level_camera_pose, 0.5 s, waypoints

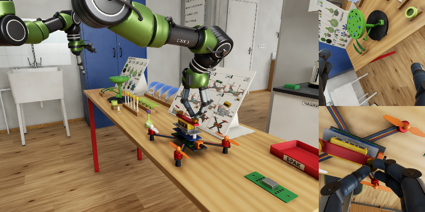R 119 222 690, 4 100 -3, 79 -5 -61, 5, tips 0 -11 146, 12 10 147, -12 11 147. L -390 83 1199, 21 70 68, -21 72 -66, 126, tips 0 75 145, 12 -74 147, -12 -74 147. Base. Camera 1148, 0 27 96, 100 1 0
R530556423504600497579495439005t500500500i500500500m500500500 L403521550521570568479572434126t500500500i500500500m500500500 B500500500

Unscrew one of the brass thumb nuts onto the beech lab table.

R529558423504600498586496449005t500500499i500500499m500501500
